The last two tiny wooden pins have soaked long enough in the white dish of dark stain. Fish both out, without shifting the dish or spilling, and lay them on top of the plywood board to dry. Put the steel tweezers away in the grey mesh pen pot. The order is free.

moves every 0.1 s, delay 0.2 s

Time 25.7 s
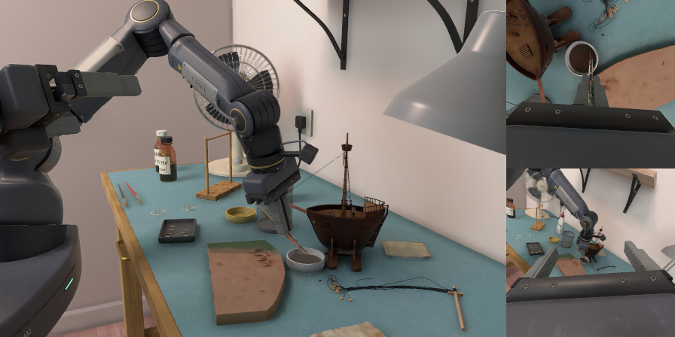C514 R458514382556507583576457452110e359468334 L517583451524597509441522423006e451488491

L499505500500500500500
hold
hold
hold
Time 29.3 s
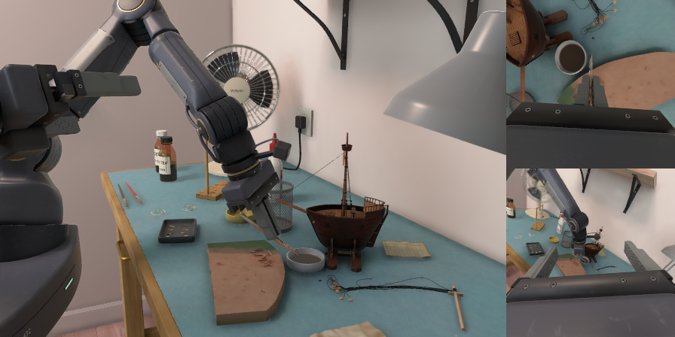C514 R458514382556507583577457452110e359467334 L508583444543590499455520413005e443480491

L480504484489492487500e504505503
L481503483488491487500e511514508
L482503483488491487500e519522510
L483504485488492487500
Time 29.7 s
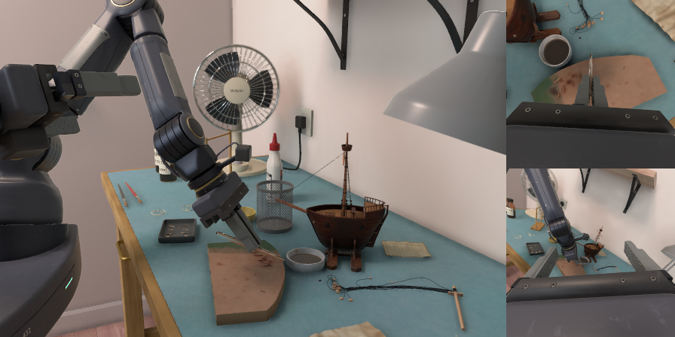C514 R458515382556507583577457452110e359468334 L500585437560580490468512406005e444482491

L485506486489493487500
L487514488492495491500
L490520491
L493518496
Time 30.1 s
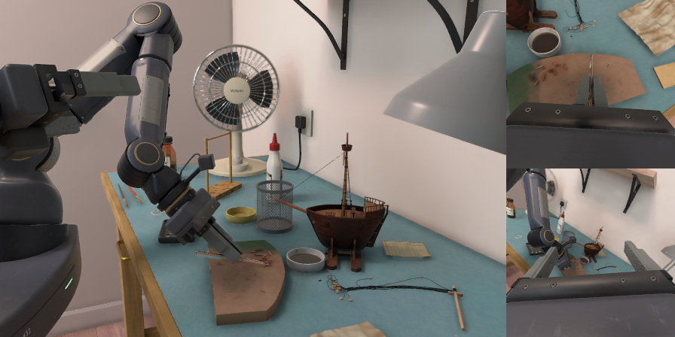C514 R458514382556507583576457452110e359467334 L493588430574566486480501402005e456495493

L496511499
L498504500
hold
L499500500
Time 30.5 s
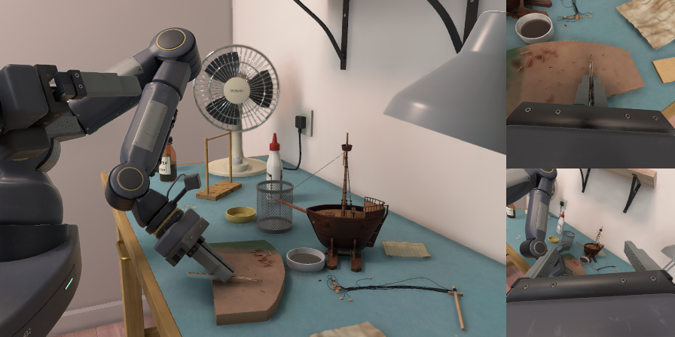C514 R458514382556507583577457452110e359467334 L490594429575564485481500402005e461502492

hold
L499500500500500500510
L499501500500500500505
hold
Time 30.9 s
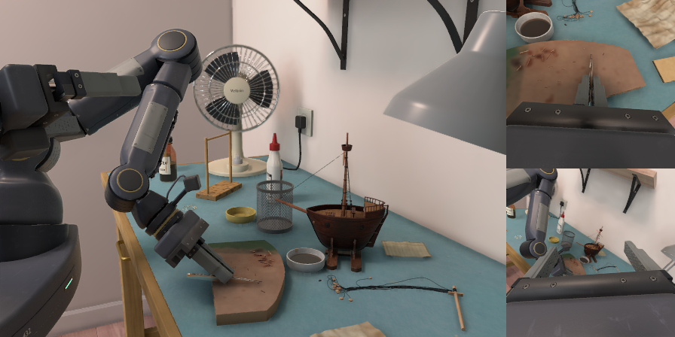C514 R458514382556507583576457452110e359467334 L490594429575564486481500402005e461502492

hold
hold
hold
hold
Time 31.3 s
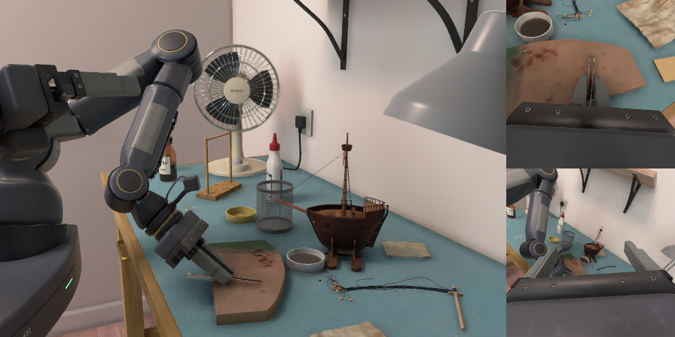C514 R458514382556507583576457452110e359467334 L490594429575564486481500402009e462503491

hold
L499500500500500500497
hold
hold
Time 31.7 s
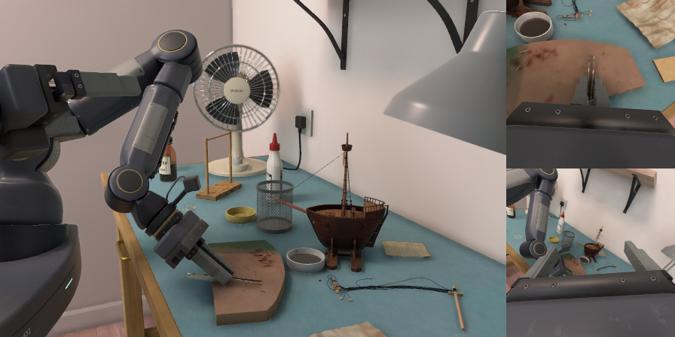C514 R458514382556507583577457452110e359467334 L490594429575564486481500402004e462503491

hold
hold
hold
hold
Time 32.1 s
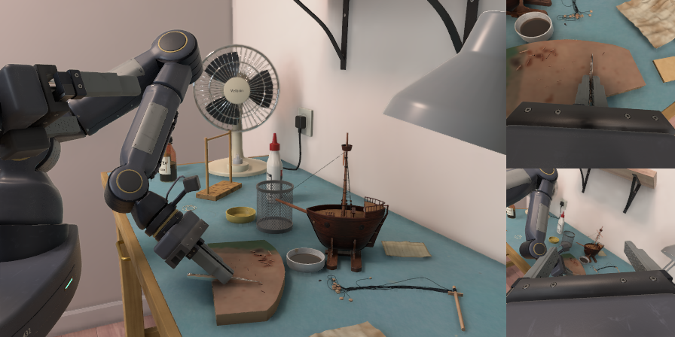C514 R458514382556507583577457452110e359467334 L490594429575564486481500402004e462503491

hold
hold
hold
hold
